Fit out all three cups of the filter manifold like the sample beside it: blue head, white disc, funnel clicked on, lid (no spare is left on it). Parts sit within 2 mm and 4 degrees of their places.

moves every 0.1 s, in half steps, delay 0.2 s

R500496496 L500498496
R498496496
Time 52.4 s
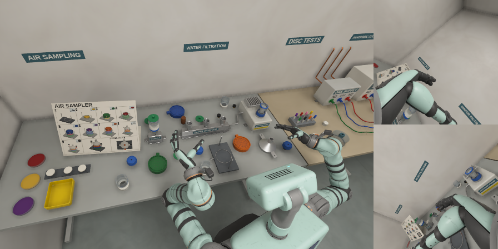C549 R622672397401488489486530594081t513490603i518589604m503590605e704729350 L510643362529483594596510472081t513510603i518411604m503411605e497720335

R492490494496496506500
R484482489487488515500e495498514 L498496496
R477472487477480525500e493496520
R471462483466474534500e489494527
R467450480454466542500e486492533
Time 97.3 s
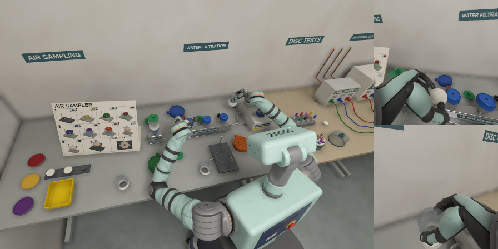C549 R589704493439571536550500586053t513508605i518573606m503573605e662704421 L515699433554571545565500424023t514485591i514438592m505463555e483722348

L583518558500534498500
L581522560500532498500
R500496498 L575522560502530498500
L569522557502530500500
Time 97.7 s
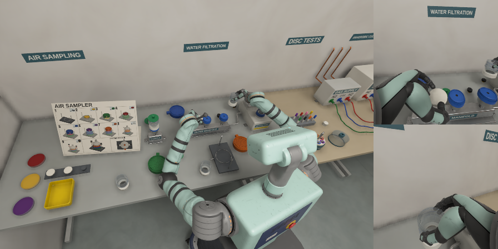C549 R589704493439571535550500587053t513508605i518573606m503573605e663704421 L534704446564571530543499410023t514485591i514438592m505463555e493719357

L567522555502530500500e536466540
L564522553502528498500e530456539
L540514536502518498500e521466527
R498496496 L515504513t498498499m500500499e508484510
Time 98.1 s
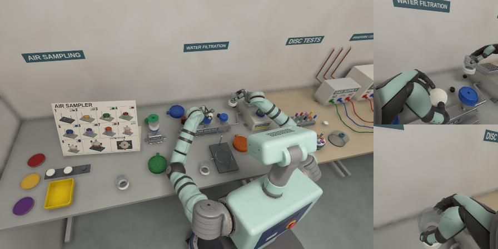C549 R589704493439571535550500587053t513508605i518573606m503573605e663704421 L550709458569571514521500402023t514485591i514438592m505463555e501712366

Le502496504
hold
hold
hold
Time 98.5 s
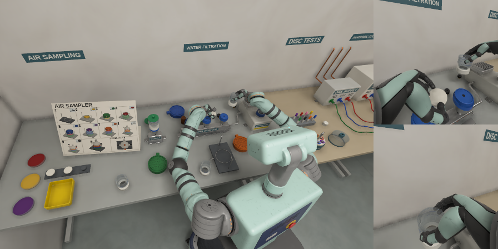C549 R589704493438571535550500587053t513508605i518573606m503573605e663704421 L552710460570571513518500402023t513485591i514438592m505463554e502710367

hold
R498496498 L496498496
Rm500495500 L494498496
R498494496
hold
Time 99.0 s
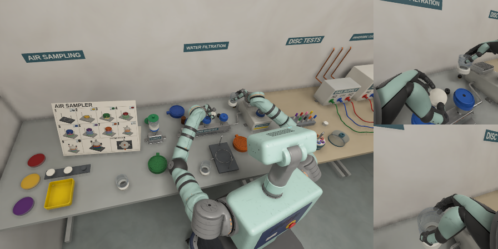C549 R589704493438571535550500587054t513508605i518573606m503573605e662704421 L551711460570571513519500402023t513485591i514438592m505463554e502711367

hold
L524496501e508486508
L548496506498500500500t501497499e513476515
L560500509498500498500e517470519
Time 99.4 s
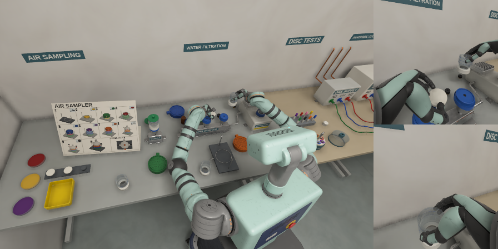C549 R589704493438571535550500587054t513508605i518573606m503573606e662704421 L553711460570570513519500402023t513485591i514438592m505463554e502709367

L564506509e525476519
L556508507
L544510504498500498500
L530512501
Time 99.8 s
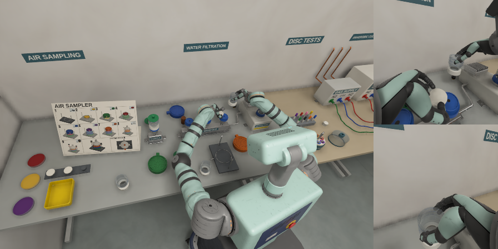C549 R589704493438571535550500587054t513508605i518573606m503573606e662704421 L567712463570570512518499402023t514485591i514438592m505463554e507705371

R498496496 L516512499
L506512496
L500510496
L498506498
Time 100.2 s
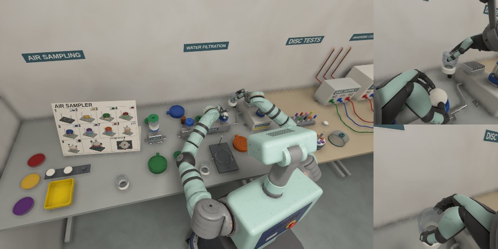C549 R589704493438571535550500587054t513508605i518573606m503573606e662704421 L571716464571570512518498402023t514485591i514438592m505463554e511706372

L498504498
hold
hold
hold
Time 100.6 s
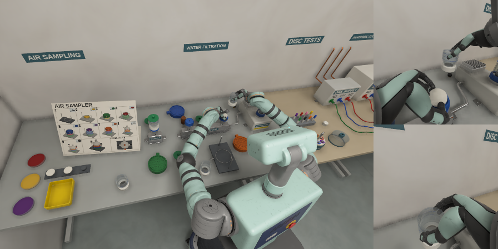C549 R589704493438571535550500587054t513508605i518573606m503573606e662704421 L571718464571570512518498402023t514485591i514438592m505463554e511707372

hold
hold
L498496494
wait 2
L500496496
hold
Lt500498499i501504499
Lt500499500i500501500
L498498496t500501500i500499500
Lt500502500
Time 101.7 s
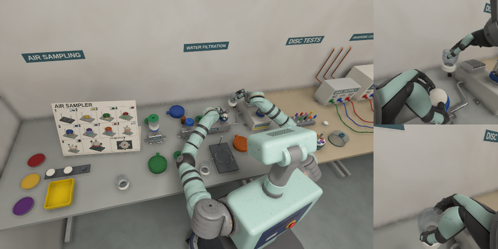C549 R589704493438571535550500587054t513508605i518573606m503573606e662704421 L571717464571570512518498402023t514485591i514438592m505463554e511707371

Lt499503500i499497500
Lt499506501i499493500m500500503
L498494496t498504500m500500505
L484478493502498500500m500500505
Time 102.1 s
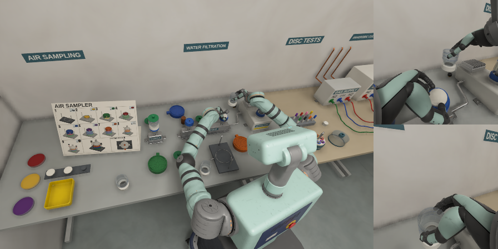C549 R589704493438571535550500587054t513508605i518573606m503573606e662704421 L571718464571570512518498402027t513488591i513435592m505463554e511707371

L467460488502496500500t500500499m500500505
L443454475500490500500m500500504e447486487
L426458460500484500500e429494475
L418468446500480500500
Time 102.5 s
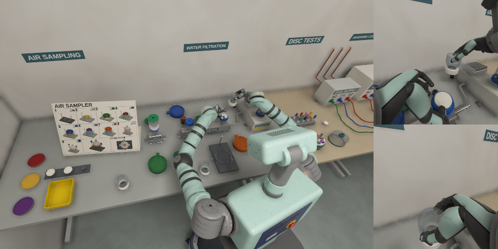C549 R589704493438570535550500587054t513508605i518573606m503573606e662704421 L564711461570570515523499403032t512491591i513430592m505463561e504705370

L415478440500480500500
L415486438500480500500
L415490436500480498500
L415494436500480498500
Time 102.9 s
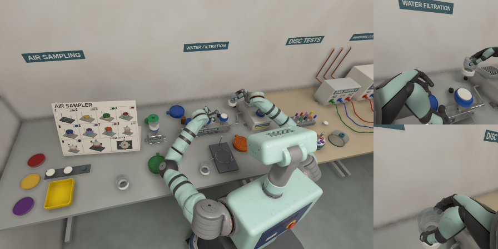C549 R589704493438571535550500587054t513508605i518573606m503573606e662704421 L545706450567570527538499407031t513490591i513430592m505463562e487708360

L415496434500480500500
L415496434500478500500
L415496434500478500500
L417496434500480500500
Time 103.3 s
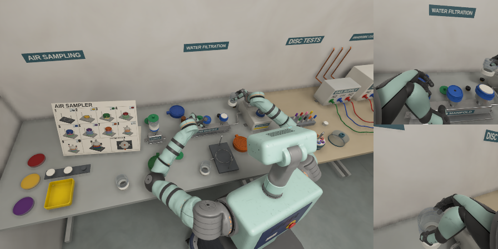C549 R589704493438571535550500587054t513508605i518573606m503573606e663704421 L526706436562569538553500415031t513490591i513430592m505463562e474712345

L417498434500480500500
L415498434500478500500
L415498436500478500500
L417498436500480500500
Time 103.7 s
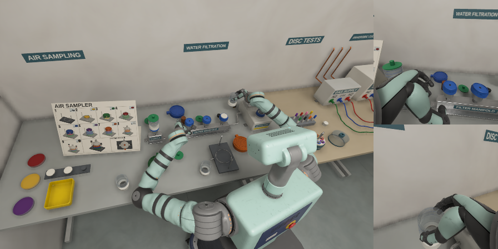C549 R589704493438571535550500587054t513508605i518573606m503573606e662704421 L507705422555568548566500425031t513490591i513430592m505463562e464711327

L417498434500480500500
L417496434500478500500e482490415
L417496436500478500500e488490415
L417498436500478500500e492484416
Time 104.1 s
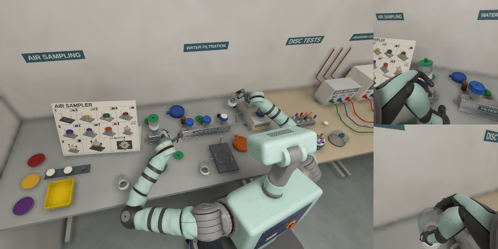C549 R589704493438571535550500587054t513508605i518573606m503573606e662704421 L488705409547568557577500436031t513490591i513430592m505463562e458709308

L417498436500478500500e498484416
L417498436500478500500e506486420
L415498436500478500500e510488422
L415498436500478500500e513496431
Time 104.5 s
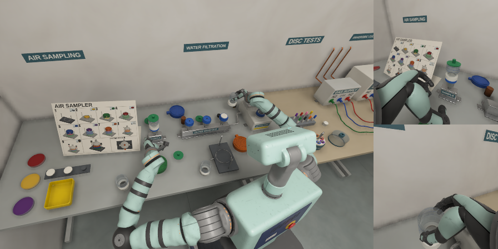C549 R589704493438571535550500587054t513508605i518573606m503573606e662704421 L470705395537568564586500450031t513490591i513430592m505463562e457705288

L417498436500478500500e517504441
L417498436500478500500
L417498436500476500500
L421496440500478500500
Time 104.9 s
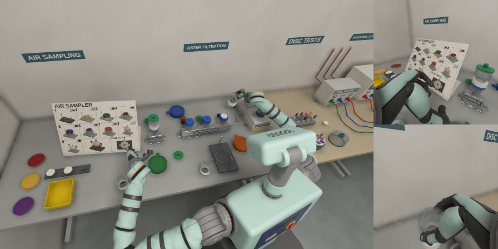C549 R589704493438571535550500587054t513508605i518573606m503573606e662704421 L451705382527567569593500464031t513490591i513430592m505463562e461705274

L427498444500480500500
L432498447502482500500
L440498451502484500500
L463498470500488502500
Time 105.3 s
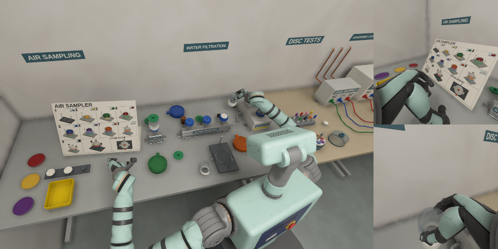C549 R589704493438571535550500587054t513508605i518573606m503573606e662704421 L434705369517567573598500478031t513490591i513430592m505463562e465707266

hold
hold
hold
hold
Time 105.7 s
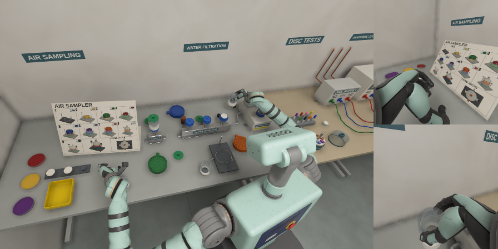C549 R589704493439571535550500587054t513508605i518573606m503573606e662704421 L429705366512567573599501483031t513490591i513430592m505463562e466708264

hold
hold
L504496500
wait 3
B500504497
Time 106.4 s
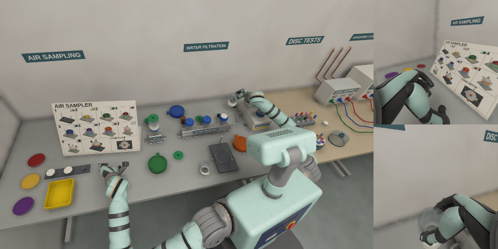C549 R589704493439571535550500587054t513508605i518573606m503573606e662704421 L429705366512567573599501483031t513490591i513430592m505463562e466707264

B501515488
B503530476
L490504494 B505543465
B506551459
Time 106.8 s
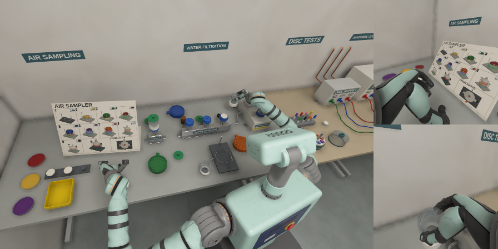C549 R591704491439570537553501585054t513508605i518573606m503573606e660704416 L427704371514567573598501479031t513490591i513430592m505463562e458708267

L492502496500500498500 B506554456
B506552458
L508494500 B505544464
B503532473
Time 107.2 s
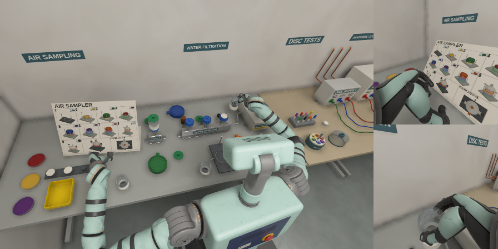C549 R590703481446571545563499577054t513508605i518573606m503573606e651704398 L411705383525567570594500467031t513490591i513430592m505463562e431707277

B501518485
hold
hold
hold
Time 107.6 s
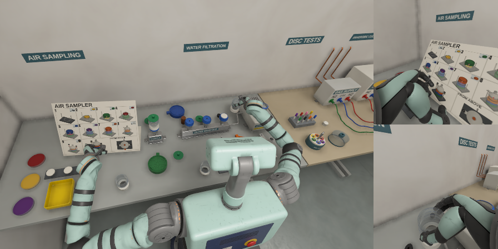C549 R590704478448571548568500574054t513508605i518573606m503573606e647704391 L407705390528567569592500462031t513490591i513430592m505463562e421707282

hold
hold
hold
hold
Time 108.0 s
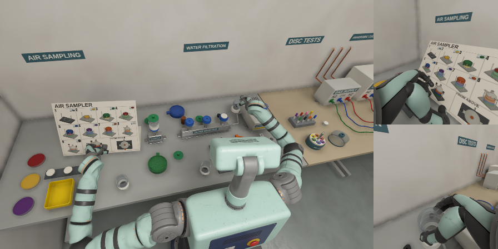C549 R591704478448571548567500574054t513508605i518573606m503573606e647704392 L408705390528567569592500462031t513490591i513430592m505463562e421707282

hold
hold
hold
R499488478500492500500t501524496i499484499m501491499
